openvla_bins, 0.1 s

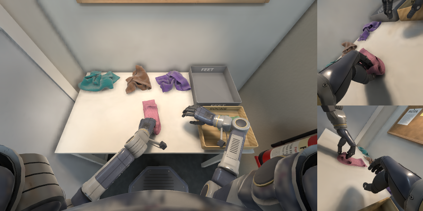R 159 71 693, -50 19 85, -71 -66 -27, 45, tips 15 16 124, 21 77 125, 4 77 125, -12 77 121, -28 79 109. L -36 131 725, 5 36 93, -23 91 -34, 20, tips 15 -30 125, 21 -65 126, 4 -65 125, -13 -64 122, -28 -64 109. Base. Head 0 58. Camera 1508, 0 -53 -85

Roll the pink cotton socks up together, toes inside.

128 128 128 128 128 128 121 128 128 128 128 128 128 128 128 128 128 128 128 128 128 128 128 128 128 128 128 128 23 128 126 128 128 130 128 128 129 128 128 129 128 128 129 128 128 128 128 128 128
